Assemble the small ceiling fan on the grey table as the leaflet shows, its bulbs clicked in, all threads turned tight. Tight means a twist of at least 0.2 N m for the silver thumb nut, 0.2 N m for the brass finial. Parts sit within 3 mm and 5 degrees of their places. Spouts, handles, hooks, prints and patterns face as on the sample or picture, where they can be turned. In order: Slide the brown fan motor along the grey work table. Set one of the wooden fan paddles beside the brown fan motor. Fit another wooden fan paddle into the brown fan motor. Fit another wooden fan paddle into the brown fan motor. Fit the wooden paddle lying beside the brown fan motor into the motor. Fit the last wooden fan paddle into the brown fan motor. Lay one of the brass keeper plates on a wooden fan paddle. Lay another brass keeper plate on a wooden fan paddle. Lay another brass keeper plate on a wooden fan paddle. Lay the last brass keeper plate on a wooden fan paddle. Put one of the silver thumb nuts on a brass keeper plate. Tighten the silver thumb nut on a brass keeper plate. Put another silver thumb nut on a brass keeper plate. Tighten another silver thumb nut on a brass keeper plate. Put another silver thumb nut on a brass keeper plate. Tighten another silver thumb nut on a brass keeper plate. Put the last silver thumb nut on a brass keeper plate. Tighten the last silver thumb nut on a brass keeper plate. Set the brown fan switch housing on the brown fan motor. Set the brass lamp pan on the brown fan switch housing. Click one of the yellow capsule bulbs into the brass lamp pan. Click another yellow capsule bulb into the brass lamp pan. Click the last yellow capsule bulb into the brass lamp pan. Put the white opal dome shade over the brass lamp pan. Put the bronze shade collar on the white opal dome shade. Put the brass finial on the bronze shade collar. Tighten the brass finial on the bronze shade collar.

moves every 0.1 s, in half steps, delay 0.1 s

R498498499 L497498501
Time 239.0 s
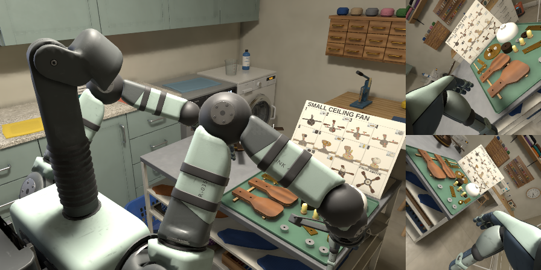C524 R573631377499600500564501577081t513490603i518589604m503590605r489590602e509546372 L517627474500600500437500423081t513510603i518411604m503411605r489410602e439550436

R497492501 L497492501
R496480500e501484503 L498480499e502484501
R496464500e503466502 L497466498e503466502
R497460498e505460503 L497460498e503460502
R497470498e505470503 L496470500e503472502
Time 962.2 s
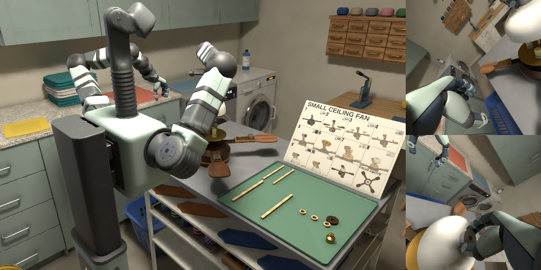C524 R506599571503600500501500600025t514518604i520555605m506556605r492536547e514547476 L450606593500600500442500419048t513491604i517430606m504430605r490429603e372562562

R500498496
R500500496
R500514496
R500532496
R500544496
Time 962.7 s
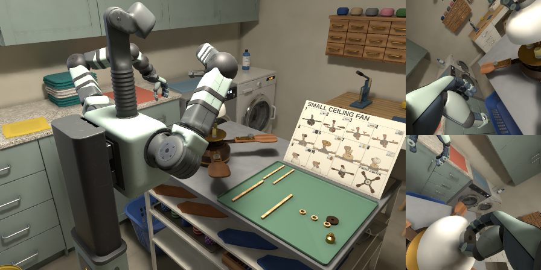C524 R506601571503600500501500600025t514518604i520555605m506556605r492536547e514548476 L450606593500600500442500419048t513491604i517430606m504430605r490429603e372562562

R500546496e520522510
R499546497t500522494i498490497
R499544497
R500540496
R499532494
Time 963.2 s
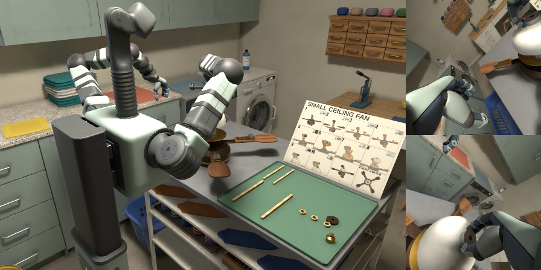C524 R506613571503600500501500600025t513518604i520555605m506556605r492536547e519552478 L450606593500600500442500419048t513491604i517430606m504430605r490429603e372562562

R500526496
R500518496
R500514496
hold
R502514497
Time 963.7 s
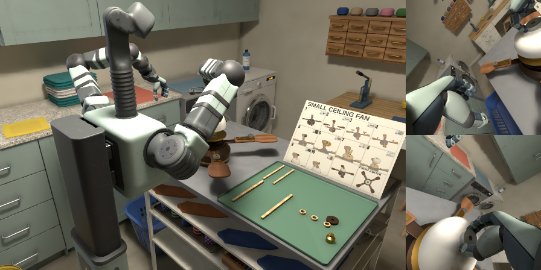C524 R505617570503600501501499600025t513518604i520554605m506556605r492536547e520554479 L450606593500600500442500419048t513491604i517430606m504430605r490429603e372562562

hold
hold
R502506497
R502500497
R503494495
R502492494
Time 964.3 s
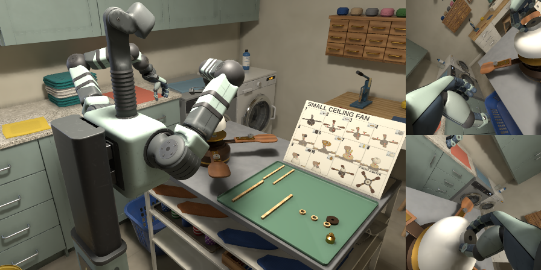C524 R506617571503600500501500600025t513518604i520554605m506556605r492536547e520554479 L450606593500600500442500419048t513491604i517430606m504430605r490429603e372562562

R500498493
R499504494
R500506496
hold
hold
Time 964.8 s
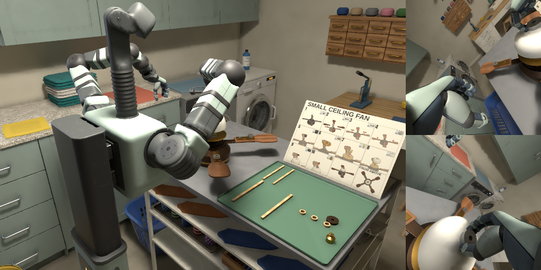C524 R506617570503600500501500600025t513518604i520555605m506556605r492536547e520554478 L450606593500600500442500419048t513491604i517430606m504430605r490429603e372562562

hold
R499496494
hold
R499508494
R499528494
R499540494
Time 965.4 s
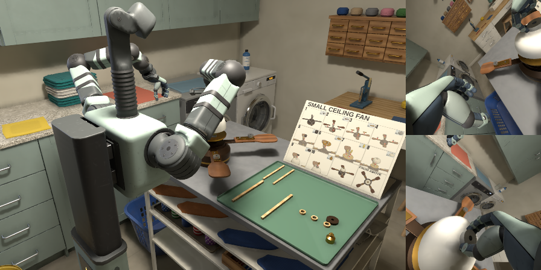C524 R506618570503600500501500600025t513519604i520555605m506556605r492536547e521554478 L450606593500600500442500419048t513491604i517430606m504430605r490429603e372562562

R500542493
R500536496
hold
R499500494
hold
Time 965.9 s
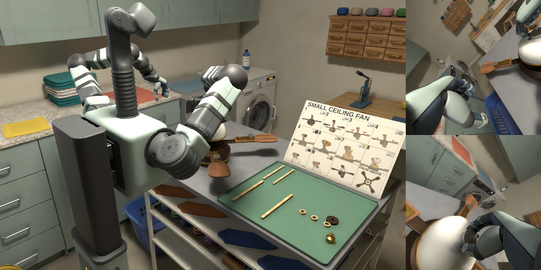C524 R506625570503600500501500600025t512519604i520555605m506557605r492536547e522557480 L450606594500600500442500419048t513491604i517430606m504430605r490429603e372562562

hold
Rt501511498i499494499m500493498
Rt500501500i500500501m500500501
Rt500499500i500501500m500501500
hold
Rt500499500i500501499m500501499
hold
Rt500495500i500505500m500505500
Rt500493500i499510500m500508500r500499504
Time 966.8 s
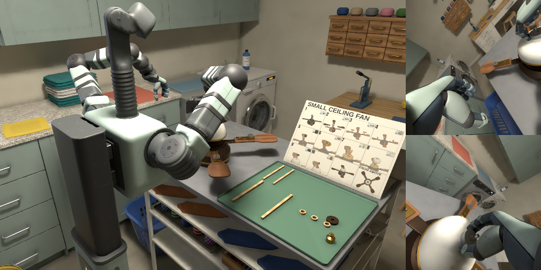C524 R506625570503600500501500600030t512517605i521558605m506560606r492536547e522557480 L450606593500600500442500419048t513491604i517430606m504430605r490429603e372562562

Rt500495500r500499505
Ri500505500m500504500r500500506
Rt501500500i500501500m499500500r500499505
Rr500499504
R499486497
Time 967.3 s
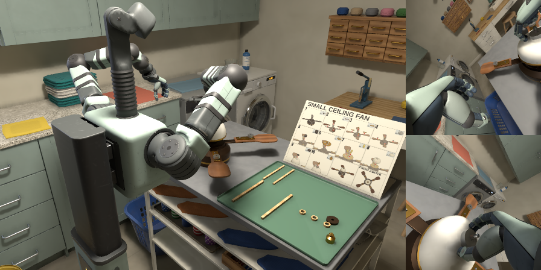C524 R506625570503600500501500600043t512511605i520567605m506567606r492535553e522557480 L450606593500600500442500419048t513491604i517430606m504430605r490429603e372562562

R499464497
R500436496t500497500i500503500m500503500
R500416496500498500500t500496500i500504500m500504500e484474488
R516426479500496500500e502478475
R541460450500496500500t500498500
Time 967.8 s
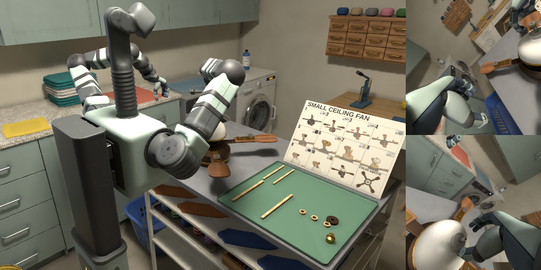C524 R506614570503600500500500600047t513510605i520569605m505569606r492534555e520553478 L450606593500600500442500419048t513491604i517430606m504430605r490429603e372562562

R566496426500494500500
R575520415499494502500
R576532413499496502500
R572536416499496502500
R571536417500494500500e556530422
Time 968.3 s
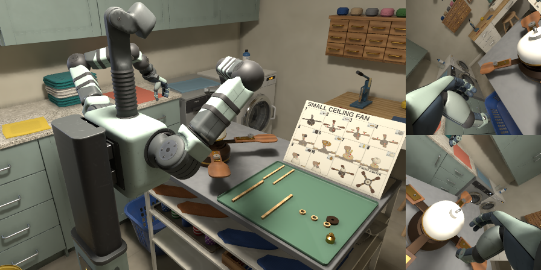C524 R522613553503600500496500600050t513508605i520570605m505570606r492534555e533551460 L450606593500600500442500419048t513491604i517430606m504430605r490429603e372562562

R571536417500494500500
R573536414499496502500
R573536414499496502500
R575534415500496500500
R574534417500494500500
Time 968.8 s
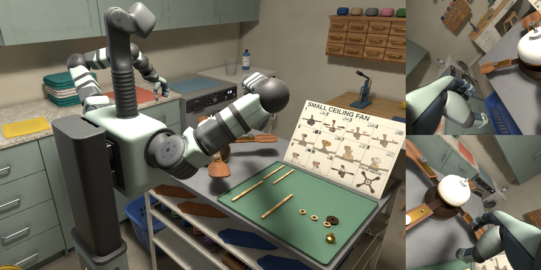C524 R541622532502600500491500600050t513508605i520571605m505570606r492534555e545559439 L450606593500600500442500419048t513491604i517430606m504430605r490429603e372562562

R571534417e518540431
R572536416499496502500
R572536416499494502500
R574536417
R574536417498496499500
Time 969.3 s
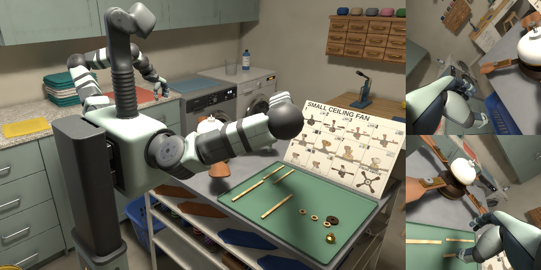C524 R561632510501600500487500599050t513508605i520571605m505570606r492534555e549569420 L450606593500600500442500419048t513491604i517430606m504430605r490429603e372562562

R572534416498494499500
R571534417500494500500
R571536417500496500500
R571534417500496500500
R571534417498494499500e507520497
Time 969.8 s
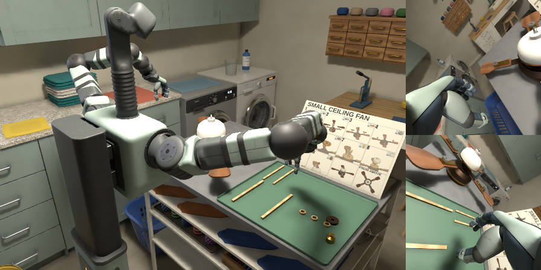C524 R581641489501600501482500598050t513508605i520571605m505570606r492534555e549576410 L450606593500600500442500419048t513491604i517430606m504430605r490429603e372562562

R571534417498494499500
R573534418
R573536418500496500500
R570538419498494499500
R555542435498494499500
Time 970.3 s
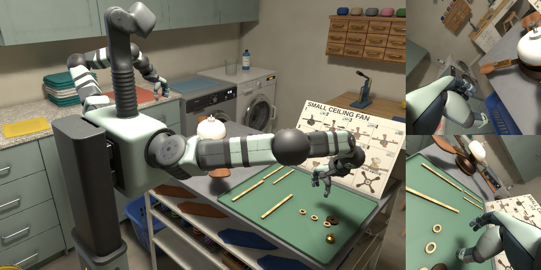C524 R601651467500600501478499598050t513508605i520571605m505570606r492534555e551581411 L450606593500600500442500419048t513491604i517430606m504430605r490429603e372562562

R532548461
R513540482500498500500
R502518494
hold
hold
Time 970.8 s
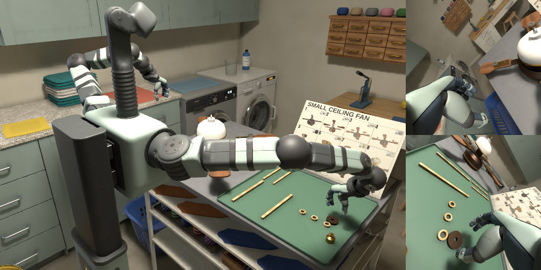C524 R609661458499600500475500597050t513508605i520571605m505570606r492534555e554588417 L450606593500600500442500419048t513491604i517430606m504430605r490429603e372562562

hold
hold
hold
R498498503
hold
hold
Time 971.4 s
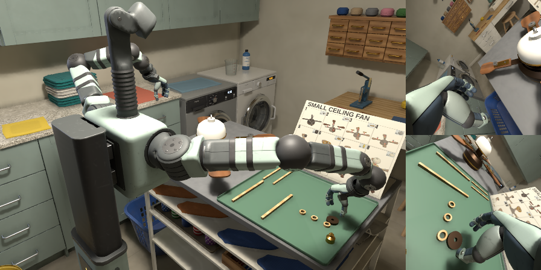C524 R609661458500600500475500597050t513508605i520571605m505570606r492534555e554588417 L450606593500600500442500419048t513491604i517430606m504430605r490429603e372562562

hold
R496516500
R494534501
R493542503
R494540501
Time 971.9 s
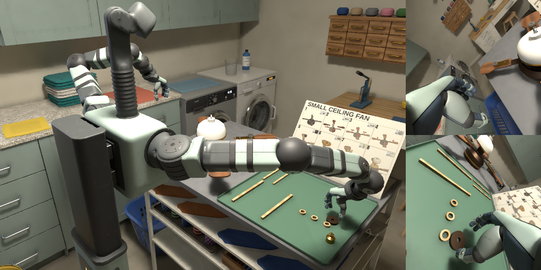C524 R609666459500600500475500597050t513508605i520571605m505570606r492534555e554590418 L450606593500600500442500419048t513491604i517430606m504430605r490429603e372562562

R496534500
R497526498
R496512500
hold
hold
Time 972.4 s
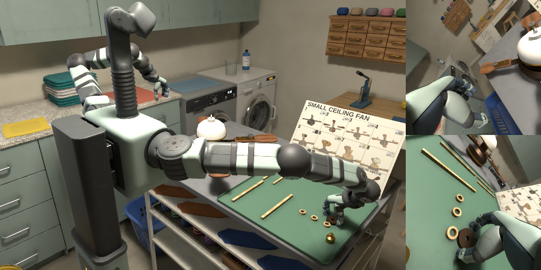C524 R608673459500600501475499597050t513508605i520571605m505570605r492534555e555594418 L450606593500600500442500419048t513491604i517430606m504430605r490429603e372562562

Rt500502500i500498500m501499500
Rt500505500i500495500m501495500
hold
R497502498t500505500i500495500m500495500
Rt500505500i500495500m500495500
Ri500495500m500495500
Ri500495500m500495500
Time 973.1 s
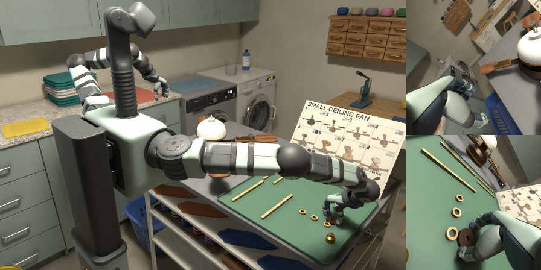C524 R608673459500600501475499597042t513511605i520567606m505564605r492534555e555594418 L450606593500600500442500419048t513491604i517430606m504430605r490429603e372562562

Rt500505500i500495500m500495500
Rt500505500i500495500m500495500
Rt500500499i500494500m500500499
Ri500494500
Ri500493500
Ri500492499
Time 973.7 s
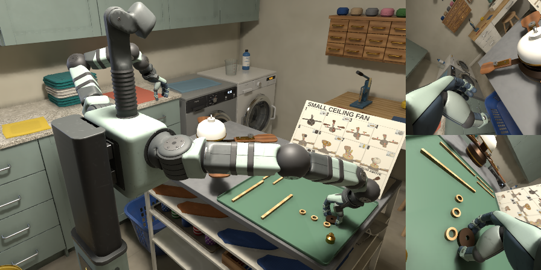C524 R608672460500600501475499597038t513512604i520564606m505561605r492534555e555594418 L450606593500600500442500419048t513491604i517430606m504430605r490429603e372562562

Ri499492499m500501500
Rt500500501i499491499m500501501
hold
Ri500492499
Rt500506500i499496499m500498500
Rt501512498i499494498m500496498r500500498
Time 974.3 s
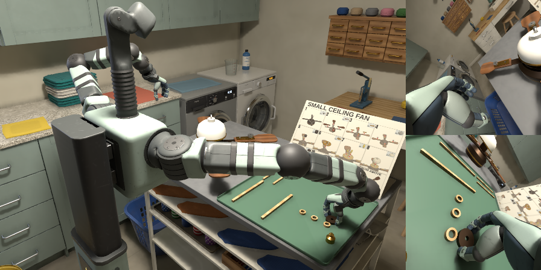C524 R608672460500600501475499597036t512511605i521558606m505562605r492534555e555594418 L450606593500600500442500419048t513491604i517430606m504430605r490429603e372562562

Rt501517497i498492498m500494498
Ri499490497r500500497
Ri499488497m500494498
Rm500494499r500500498
Ri498489498r500500498
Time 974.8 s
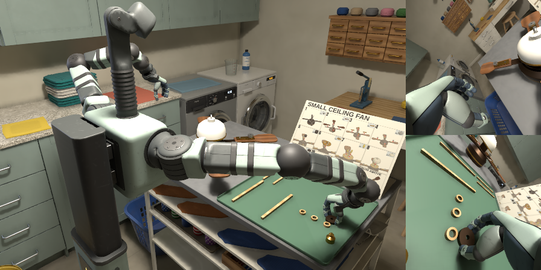C524 R608673459500600501475499597032t512515604i521559606m505560604r492534552e555594418 L450606593500600500442500419048t513491604i517430606m504430605r490429603e372562562

Rt502514498r500500498
R498500496
R494492501r500500498
R487480509498502499500i498488497r500501498
R469464535498504499500t502510499i499491498m500497499
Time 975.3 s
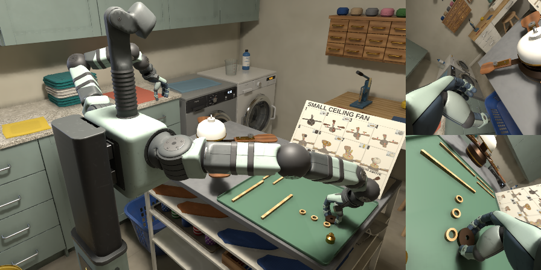C524 R608672460500600500475500597032t512515605i520559606m505559605r492534549e555594418 L450606593500600500442500419048t513491604i517430606m504430605r490429603e372562562

R449454558500508500500t502510498r500501498
R436450571500510500500t502511498e487472473
R433452576500510500500t502512498r500501499e488482474
R435452577500510500500t502513498i498490498m500497499
R435452577500510500500t502515497i498490497m500496498
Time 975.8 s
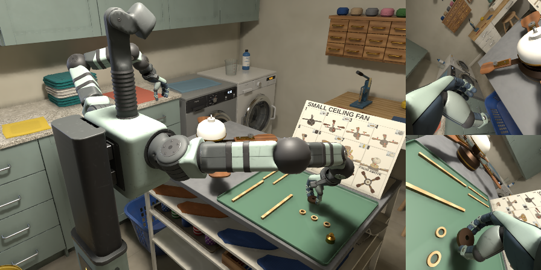C524 R594660476500600500483500598032t512514605i520558606m505559605r492535547e552586411 L450606593500600500442500419048t513491604i517430606m504430605r490429603e372562562

R433452576502510501500i498489497
R433452576502510501500
R435452577500510500500t502513498i499491498m500497500
R435452577500510500500t502512498m500498500
R435452577502510501500t502511498i499492498
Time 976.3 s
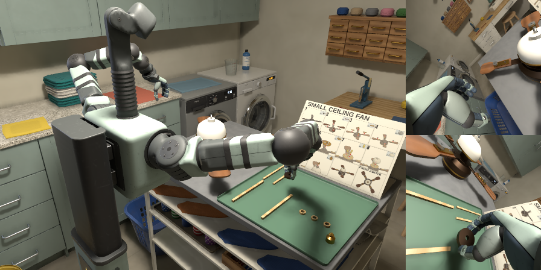C524 R577648496500600499492501600032t512514604i520558606m505559605r492536547e551580412 L450606593500600500442500419048t513491604i517430606m504430605r490429603e372562562

R434452574502510501500e502474542
R434452574500510500500e502472549
R434452574500512500500
R436452575500512500500
R436452575500510500500
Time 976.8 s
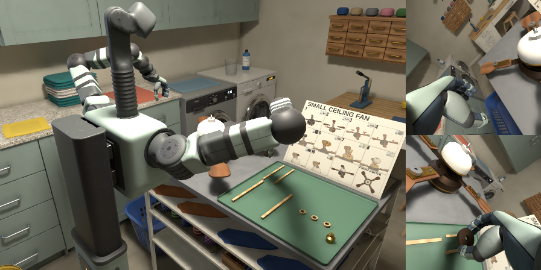C524 R560636516500600499502501600032t513514604i520558606m505559605r492536547e551572423 L450606593500600500442500419048t513491604i517430606m504430605r490429603e372562562

R436452575502510501500
R436452575503510499500
R434450574501510498500
R434450574500510500500
R434452574500510500500e463470581
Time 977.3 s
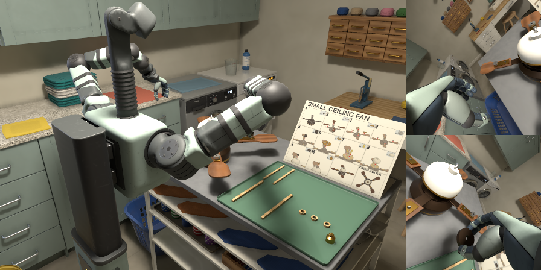C524 R543624536501600500511500599032t513514604i520558606m505559605r492536547e546561442 L450606593500600500442500419048t513491604i517430606m504430605r490429603e372562562

R436452575500510500500e458476582
R437452574500510500500
R437452574503510499500
R436454571501512498500
R438462568501512498500
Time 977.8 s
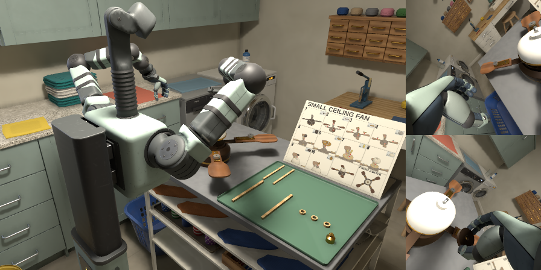C524 R526612556500600500520500598032t513514604i520558606m505559605r492536547e533553462 L450606593500600500442500419048t513491604i517430606m504430605r490429603e372562562

R456492550500510500500
R477520526502506501500
R494522506t500511499
hold
hold
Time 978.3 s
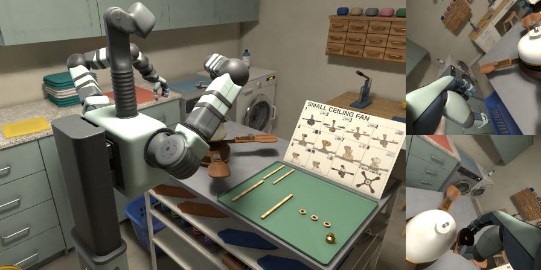C524 R518612566500600500526500596032t512514604i520558606m505559605r492536547e523552474 L450606593500600500442500419048t513491604i517430606m504430605r490429603e372562562

hold
hold
hold
R502500497
R503500495500502500500t503511498
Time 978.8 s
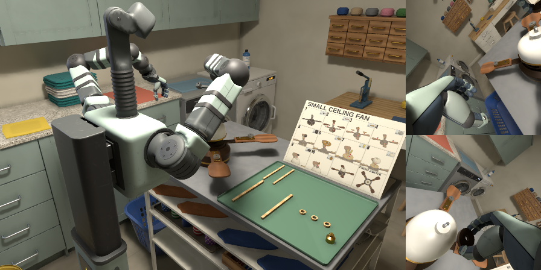C524 R518612566500600500526500596032t511514605i520558606m505559605r492536547e523552474 L450606593500600500442500419048t513491604i517430606m504430605r490429603e372562562

hold
hold
hold
R481500504
R463500514502500501500
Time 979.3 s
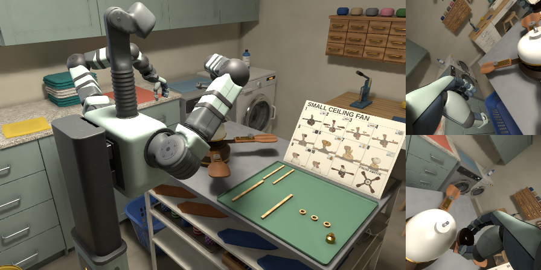C524 R518612566500600500527500596032t513514604i520558606m505559605r492536547e523552474 L450606593500600500442500419048t513491604i517430606m504430605r490429603e372562562

R451504521504500500500
R449510520506500502500
R466520512
R487528501
R499528497
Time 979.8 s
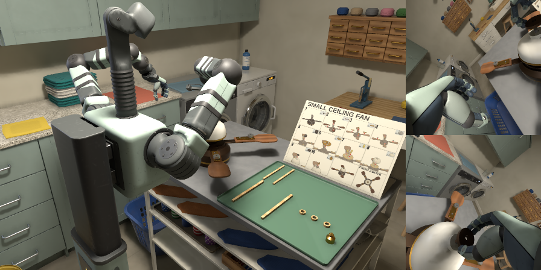C524 R507615571499600502527498596032t513514604i520558606m505559605r492536547e518553479 L450606593500600500442500419048t513491604i517430606m504430605r490429603e372562562

R503522495
hold
R499502497
hold
hold
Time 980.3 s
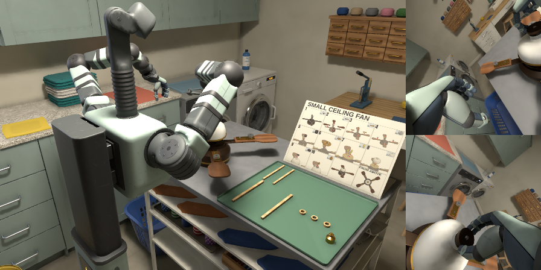C524 R507619570499600502527498596032t513514604i520558606m505559605r492536547e519555480 L450606593500600500442500419048t513491604i517430606m504430605r490429603e372562562

R500506496e506510506
R500512496
R500514496
R499512497
R499508497
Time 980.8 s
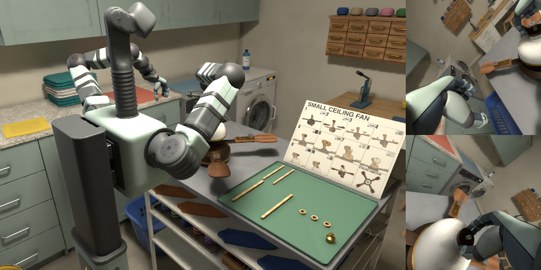C524 R507622570499600503527498596032t513514604i520558606m505559605r492536547e520556481 L450606593500600500442500419048t513491604i517430606m504430605r490429603e372562562

hold
Rt501513498i499491498
Rt501514498i499490498m500496499
Rt501515497i499489497
Rt501512498i499492498m500497499
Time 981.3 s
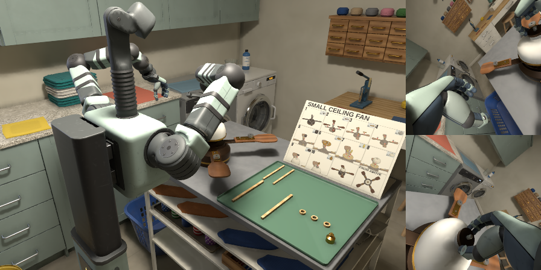C524 R507622571499600503527498596032t512514604i521558606m505559605r492536547e521557481 L450606593500600500442500419048t513491604i517430606m504430605r490429603e372562562

Rt501504500i499497500m500499500
Rt500499500i499501500m500501500
hold
Rt500499500i500501500m500501500
Ri500501500m500502500
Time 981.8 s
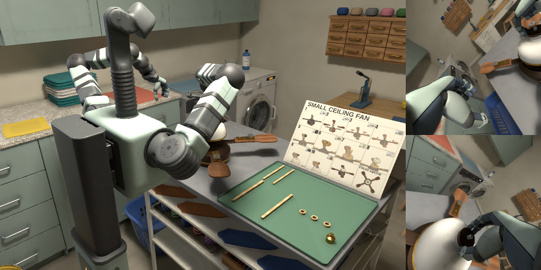C524 R507623571499600502527498596035t512513604i520560606m505560605r492536547e521557481 L450606593500600500442500419048t513491604i517430606m504430605r490429603e372562562

Rt501497500i500503500m500503500
Rt501493500i500508499m500508500r500499502
Rt501494500i500510499m500508500r500499504
Rt500497500i500507499r500499504
Rt500501500r500499505
Rt500502500r500499504
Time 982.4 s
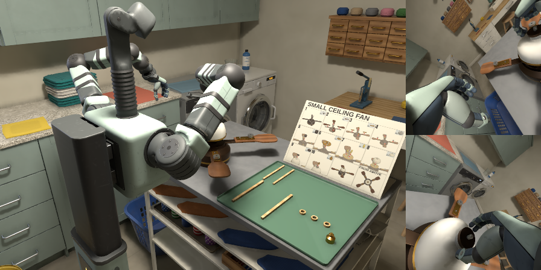C524 R507623570499600502527498596050t513507604i520569605m506569605r492535550e521557481 L450606593500600500442500419048t513491604i517430606m504430605r490429603e372562562

R500496496r500499504
R500480496
R499464497
R499454497
R498456496
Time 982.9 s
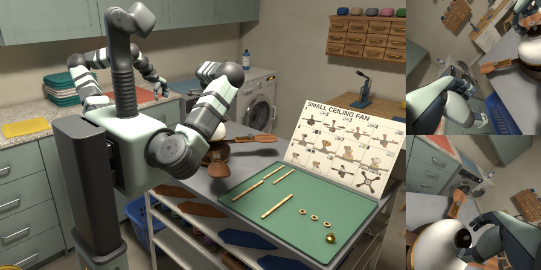C524 R507619570499600502527498596049t513509604i520570605m506569605r492533555e520555480 L450606593500600500442500419048t513491604i517430606m504430605r490429603e372562562

R498472496
hold
hold
hold
hold
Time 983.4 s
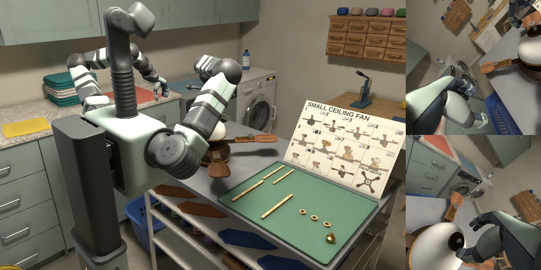C524 R507613570499600502527498596049t513509604i520570605m506569605r492533555e518553479 L450606593500600500442500419048t513491604i517430606m504430605r490429603e372562562

R500498496
Rt500498500i499503501m500501500r500500501
Rt500492501i499509501m499506501r500499511
Rt500486500i498515500m499514501r498511535
Rt500484499i498515499m498517500r497537545
Rt500488498i498511498m498514499r497552535
Rm499508499r499546514
